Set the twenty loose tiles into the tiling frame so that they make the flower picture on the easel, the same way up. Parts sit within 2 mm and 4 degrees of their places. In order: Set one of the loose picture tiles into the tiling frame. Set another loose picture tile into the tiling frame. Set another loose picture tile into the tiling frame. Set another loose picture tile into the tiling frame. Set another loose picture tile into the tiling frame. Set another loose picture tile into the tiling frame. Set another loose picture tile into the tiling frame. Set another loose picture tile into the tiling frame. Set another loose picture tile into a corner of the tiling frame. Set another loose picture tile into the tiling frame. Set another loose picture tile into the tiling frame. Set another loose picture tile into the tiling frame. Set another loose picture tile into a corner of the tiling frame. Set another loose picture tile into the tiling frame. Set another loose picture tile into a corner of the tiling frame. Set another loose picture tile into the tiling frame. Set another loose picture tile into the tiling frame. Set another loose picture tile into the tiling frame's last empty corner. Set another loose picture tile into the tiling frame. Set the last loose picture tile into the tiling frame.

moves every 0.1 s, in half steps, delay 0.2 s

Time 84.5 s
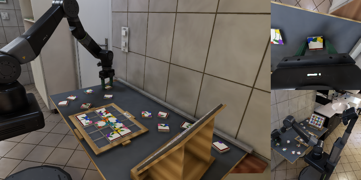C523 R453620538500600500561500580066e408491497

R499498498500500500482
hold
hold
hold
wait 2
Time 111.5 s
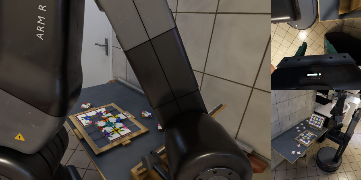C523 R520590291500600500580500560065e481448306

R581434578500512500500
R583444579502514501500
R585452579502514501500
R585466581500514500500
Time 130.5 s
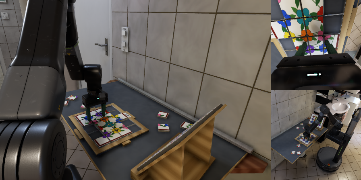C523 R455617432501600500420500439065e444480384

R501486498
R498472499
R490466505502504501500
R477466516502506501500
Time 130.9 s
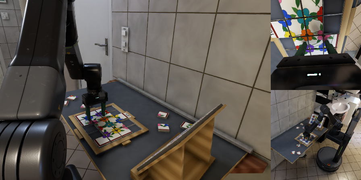C523 R454614432500600500420500439065e444478382

R450470535500512500500
R424478553500518500500
R408488565500522500500
R401494569500524500500
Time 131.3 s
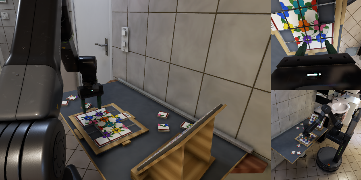C523 R444608440500600500415501447065e438478381

R398500570499524502500
R398506570499524502500
R399518573502524501500
R400528571502524501500
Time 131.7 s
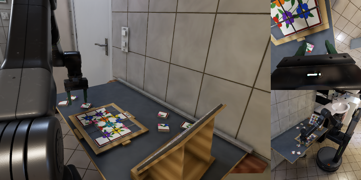C523 R424608454500600499408500461065e430485385

R411534563502520501500
R427534551502518501500
R453528532501512502500
R477520516501506502500
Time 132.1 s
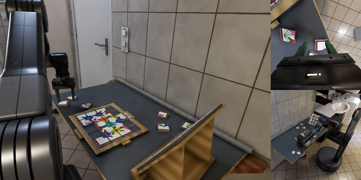C523 R403614469501600500403501478065e418501393

R494516507
R500516500
R501510498
R501502498
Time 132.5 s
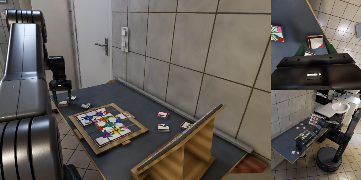C523 R398620473500600500402500482065e414511396

hold
hold
R502498499500500500482
hold
hold
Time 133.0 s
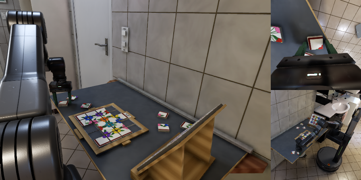C523 R398620473500600500402500482065e414511396

R501498498
R501496498
R501482498
R501468498500498500495
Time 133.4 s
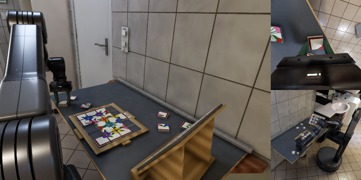C523 R398620473500600500402500482051e414511396

R505458497500496500500
R514458496500490500500
R533460493500472500500
R556466487500454500500
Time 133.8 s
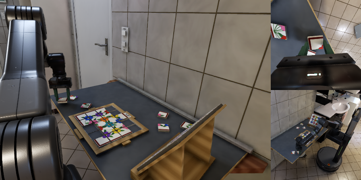C523 R400612472500600500402500478050e415506394

R577476485500438500500
R591486483500426500500
R593494481500422500500
R593498481501420498500
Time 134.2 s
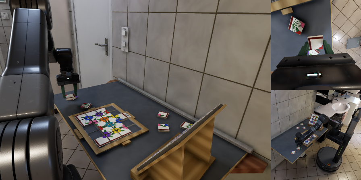C523 R415607469500600500422500437050e424497392

R595498480501420498500
R595498480500420500500
R594498480500420500500
R593500481500422500500
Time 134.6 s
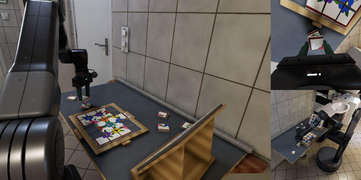C523 R436607465500600500472500404050e435492392

R593506481501422498500
R593514481501422498500
R583520481500428500500
R569524485500440500500
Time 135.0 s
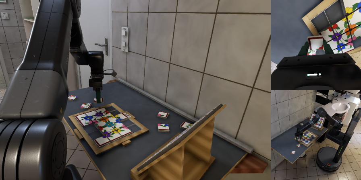C523 R457609461500600500532500405050e446490392

R545520490501462498500
R523514494501480498500
hold
R501500498500498500500
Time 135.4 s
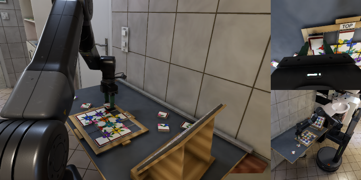C523 R468614460500600500559500419050e452491393

hold
hold
R499508498
R499516498
R501516498
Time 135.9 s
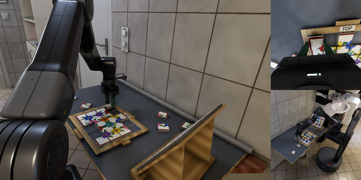C523 R468615459500600500560500420050e452492394

R501510498
R501506498
R501502498
hold
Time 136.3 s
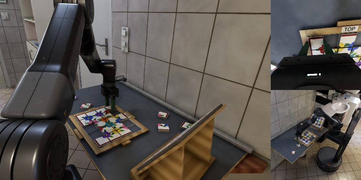C523 R468618459500600500560500420050e452494395

hold
R501500498500500500515
hold
hold
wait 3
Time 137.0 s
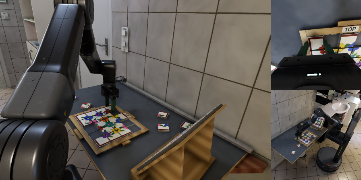C523 R468618459500600500560500420065e452494395

R499490498
R499476498
R494462500500504500500
R483456501500510500500
R461462505500522500500
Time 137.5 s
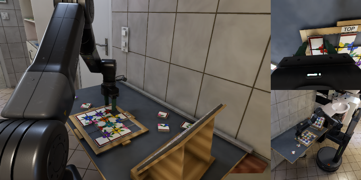C523 R468615459500600500560500420065e452492394

R434472512500540500500
R411486518500554500500
R398504520500560500500
R401520519500560500500
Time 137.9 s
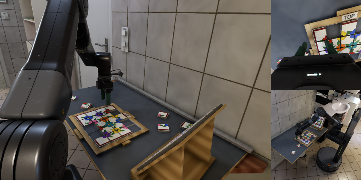C523 R457608462500600500540500408065e445490392

R414526516502554501500
R436526511502540501500
R463520506500524500500
R485510502500510500500
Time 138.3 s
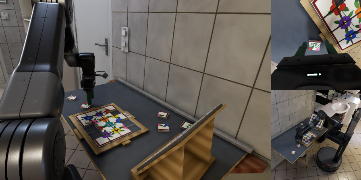C523 R436613466500600500499500400065e434496394

R496504499
hold
hold
hold
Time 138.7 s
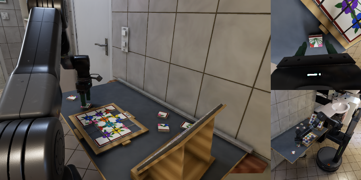C523 R433615467500600500491500400065e433498395

R501508498
R501518498
R501520498
R501514498
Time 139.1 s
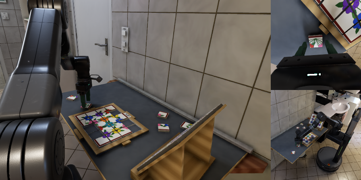C523 R433618467500600500491500400065e432499396

hold
hold
hold
R501500498500502500482
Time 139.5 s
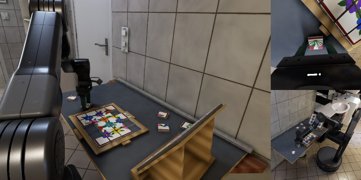C523 R433620467500600500492500400065e432500397

hold
hold
hold
hold
hold
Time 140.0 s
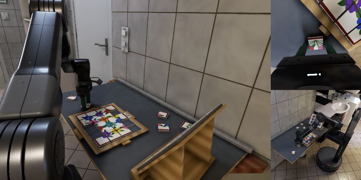C523 R433620467500600500491500400051e432501397

R499490498500500500495
R499474498
R501462496
R502456494500504500500
R504458487500516500500
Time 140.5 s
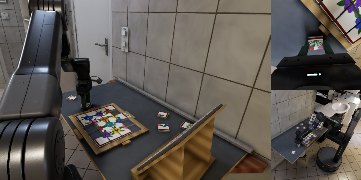C523 R433617467500600500491500400051e433498395

R510464472500534500500
R514472458500550500500
R517482449500562500500
R519492443500570500500
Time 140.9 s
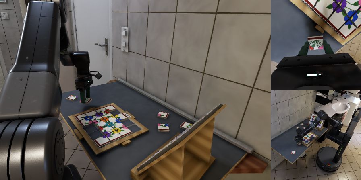C523 R435609463500600500472500404051e434490390

R521496442500572500500
R521498442500572500500
R519498441500572500500
R519498441500572500500
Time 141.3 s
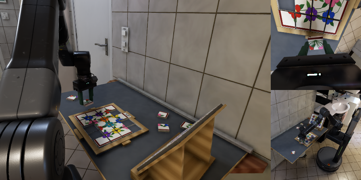C523 R439607451500600500427500431051e436482384

R519498441500572500500
R519498441500572500500
R521498442498572499500
R521496442498572499500
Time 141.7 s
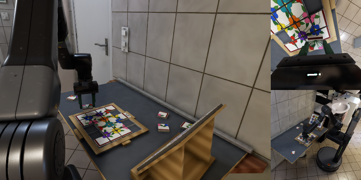C523 R442607439500600500404500474051e438477380

R519496443500570500500
R519502441500570500500
R521510442500572500500
R520516447500568500500
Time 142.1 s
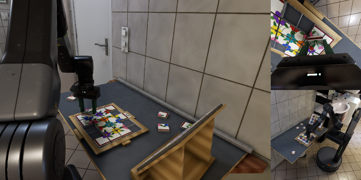C523 R447607425500600500406500534051e441471374

R516520453500560500500
R511520464500544500500
R507516477500524500500
R503510490500512500500
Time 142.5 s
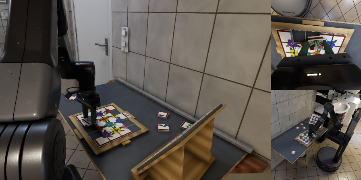C523 R451611414500600500433500574051e442470373

R501504496
hold
hold
R501508498
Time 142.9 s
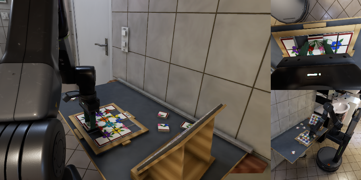C523 R452614412500600500440500580051e442471374

R501516498
R501514498
R501508498
hold
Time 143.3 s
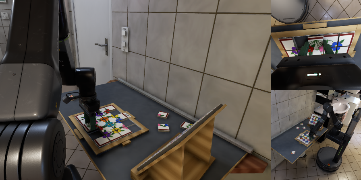C523 R452616412500600500440500580051e441473376

hold
hold
R501500498500500500515
hold
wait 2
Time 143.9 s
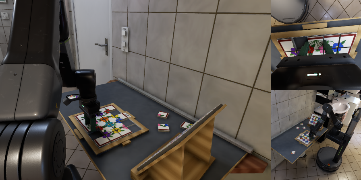C523 R452617412500600500440500580051e441473377

hold
hold
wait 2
R499486498
R498472499
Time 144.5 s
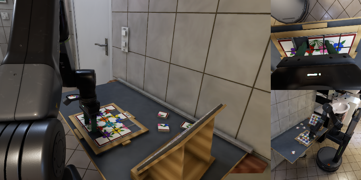C523 R452617412500600500440500580065e441473377

R493466508500498500500
R487466523500494500500
R471470550500490500500
R455476574500486500500
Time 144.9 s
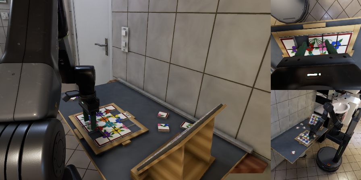C523 R451611414500600500439500579066e441470373

R445486588500482500500
R441494595500478500500
R442498600500478500500
R442498600502480501500
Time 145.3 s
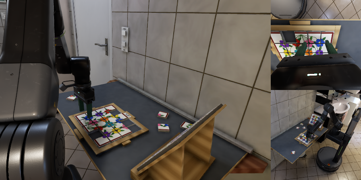C523 R440607431500600500429500571066e436475378

R440498599502480501500
R440498599502478501500
R440500599502480501500
R440502597502480501500
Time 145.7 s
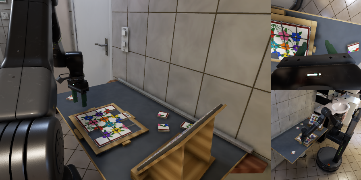C523 R427607454500600500419501558066e429487387

R440510599500480500500
R442518598499480502500
R447526589501482502500
R456526572504484501500
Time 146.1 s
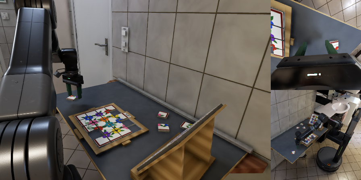C523 R414609476501600499411501545066e422508398

R472522546502490501500
R487514523502496501500
R495506509502498501500
hold
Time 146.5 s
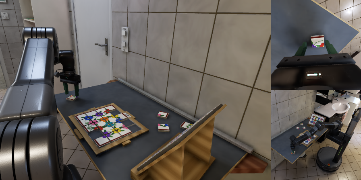C523 R406614489500600499407501536066e419524403

hold
hold
R501508498
R501520498
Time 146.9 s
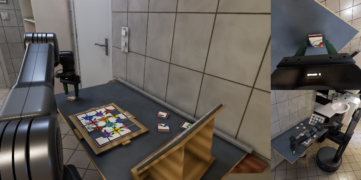C523 R405615491500600500406500535066e418527404

R501520498
R501514498
R501506498
hold
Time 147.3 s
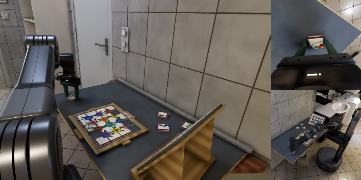C523 R405619491500600500406500535066e418530404

hold
R501498498500500500482
hold
hold
hold
